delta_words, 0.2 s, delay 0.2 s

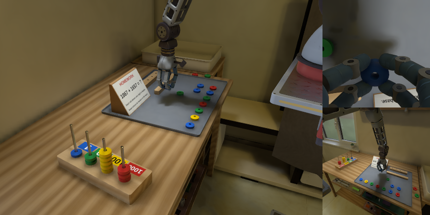R 31 499 1093, 0 100 1, -54 1 -84, 9, tips 19 -14 146, 18 11 145, -18 10 146, -18 -14 146. Base. Camera 587, 0 49 87, 100 -1 0

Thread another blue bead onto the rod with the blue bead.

R left 47 up 25 near 88 tipaway 0 close 9t499508496i500487495m500487494r500515493 B500500500
